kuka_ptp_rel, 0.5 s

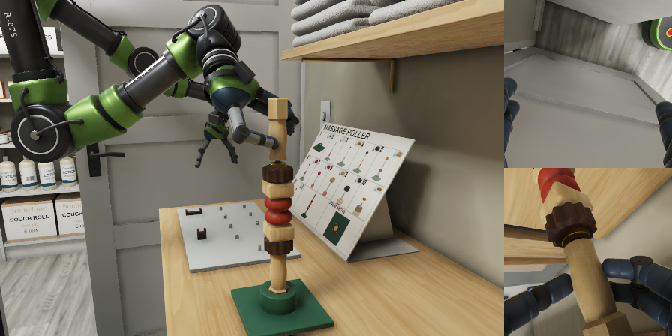R joints 27 1 124 -47 -106 -55, 441 -525 294, 48 -52 -71, 85 46 25, 22, tips 0 -20 129, 12 19 130, -12 20 130. L joints 2 48 28 -1 -116 -2, 637 241 108, 0 0 -100, -100 0 0, 126, tips 0 75 145, 12 -74 147, -12 -74 147. Torso joints 816. Base. Camera 142 -995 378, 45 87 -22, 89 -46 -1

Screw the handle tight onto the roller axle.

R: PTP_REL {A1 -0.19, A2 0.09, A3 -0.15, A4 -0.36, A5 -0.46, A6 0.64}
R: GRIP(6.9)
L: PTP_REL {A1 0.00, A2 0.05, A3 -0.12, A4 0.00, A5 0.07, A6 0.01}
